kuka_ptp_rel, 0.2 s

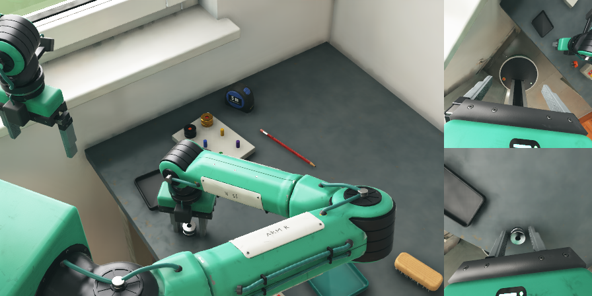R joints 79 40 -103 118 -107 77 -111, 463 -138 12, 0 0 -100, 21 -98 0, 47. L joints 155 21 -124 131 -39 58 -105, 340 72 319, 0 0 -100, 0 -100 0, 110. Torso joints 633. Camera -228 -544 1109, 62 29 -73, 40 -91 -2

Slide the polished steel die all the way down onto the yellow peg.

R: PTP_REL {A1 0.02, A2 0.03, A3 0.00, A4 -0.18, A5 0.16, A6 -0.04, A7 -0.21}
R: GRIP(6.7)
